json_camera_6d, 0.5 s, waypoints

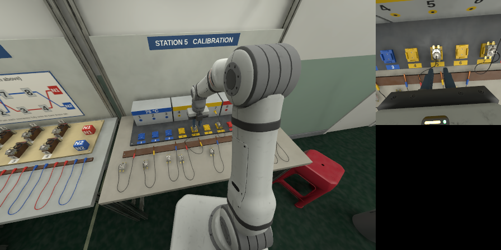R 53 -2 749, -1 67 74, 98 -14 14, 24. Base. Head 5 46. Camera 637, 0 -69 -72
{"arm": {"position": [0.053, -0.002, 0.749], "rotation": [-0.200, -0.724, 0.660, 0.980, -0.143, 0.140], "gripper": 0.024}, "base": [0.000, 0.000, 0.000], "head": [0.089, 0.808]}

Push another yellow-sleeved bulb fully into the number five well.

{"arm": {"position": [0.077, 0.072, 0.715], "rotation": [-0.253, -0.755, 0.605, 0.967, -0.186, 0.173], "gripper": 0.024}, "base": [0.000, 0.000, 0.001], "head": [0.089, 0.808]}
